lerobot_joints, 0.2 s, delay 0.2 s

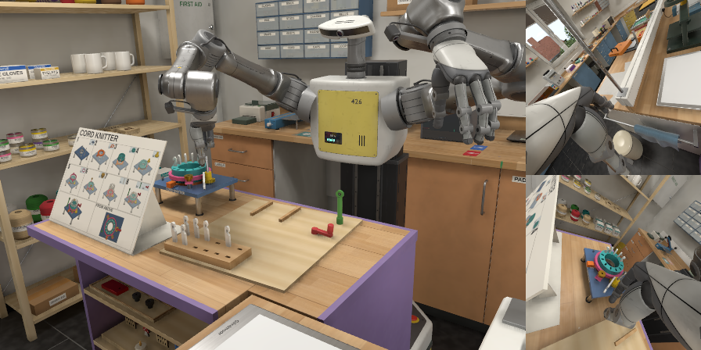R joints 115 45 -117 70 -58 108 -13, 609 -207 1040, 3 3 -100, -69 -72 -4, 3, tips 16 37 134, 17 65 136, 7 47 80, -11 44 71. L joints 90 77 -61 94 69 -102 75, 681 465 1195, 0 0 -100, -72 -69 0, 104, tips 9 10 133, 25 -112 135, 7 -113 135, -11 -113 131. Torso joints 634. Base. Camera 1480 651 1362, -77 -57 -30, -58 81 -5
{"right_j1.pos": 114.9, "right_j2.pos": 45.0, "right_j3.pos": -116.7, "right_j4.pos": 70.3, "right_j5.pos": -57.8, "right_j6.pos": 108.4, "right_j7.pos": -13.1, "right_grip.pos": 3, "right_thumb_x.pos": 16.2, "right_thumb_y.pos": 36.7, "right_thumb_z.pos": 134.3, "right_index_x.pos": 17.2, "right_index_y.pos": 64.7, "right_index_z.pos": 135.7, "right_middle_x.pos": 6.6, "right_middle_y.pos": 47.3, "right_middle_z.pos": 79.9, "right_ring_x.pos": -10.6, "right_ring_y.pos": 43.6, "right_ring_z.pos": 71.0, "left_j1.pos": 89.8, "left_j2.pos": 77.1, "left_j3.pos": -60.5, "left_j4.pos": 94.1, "left_j5.pos": 69.0, "left_j6.pos": -101.7, "left_j7.pos": 74.5, "left_grip.pos": 100, "left_thumb_x.pos": 8.8, "left_thumb_y.pos": 9.9, "left_thumb_z.pos": 133.1, "left_index_x.pos": 24.9, "left_index_y.pos": -112.4, "left_index_z.pos": 134.9, "left_middle_x.pos": 6.5, "left_middle_y.pos": -112.6, "left_middle_z.pos": 135.3, "left_ring_x.pos": -11.3, "left_ring_y.pos": -113.2, "left_ring_z.pos": 131.3, "t1.pos": 634.1, "forward.pos": 0.0, "left.pos": 0.0, "turn_left.pos": 0.0}

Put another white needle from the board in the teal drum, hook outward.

{"right_j1.pos": 118.6, "right_j2.pos": 41.5, "right_j3.pos": -115.8, "right_j4.pos": 75.9, "right_j5.pos": -76.5, "right_j6.pos": 96.4, "right_j7.pos": -44.5, "right_grip.pos": 4, "right_thumb_x.pos": 16.8, "right_thumb_y.pos": 36.4, "right_thumb_z.pos": 134.4, "right_index_x.pos": 17.0, "right_index_y.pos": 64.7, "right_index_z.pos": 135.6, "right_middle_x.pos": 6.5, "right_middle_y.pos": 47.6, "right_middle_z.pos": 79.5, "right_ring_x.pos": -10.6, "right_ring_y.pos": 43.6, "right_ring_z.pos": 71.1, "left_j1.pos": 89.8, "left_j2.pos": 77.0, "left_j3.pos": -60.5, "left_j4.pos": 94.0, "left_j5.pos": 69.0, "left_j6.pos": -101.8, "left_j7.pos": 74.5, "left_grip.pos": 100, "left_thumb_x.pos": 8.8, "left_thumb_y.pos": 9.9, "left_thumb_z.pos": 133.1, "left_index_x.pos": 24.9, "left_index_y.pos": -112.4, "left_index_z.pos": 134.9, "left_middle_x.pos": 6.5, "left_middle_y.pos": -112.6, "left_middle_z.pos": 135.3, "left_ring_x.pos": -11.3, "left_ring_y.pos": -113.2, "left_ring_z.pos": 131.3, "t1.pos": 633.5, "forward.pos": 0.0, "left.pos": -0.1, "turn_left.pos": 0.0}
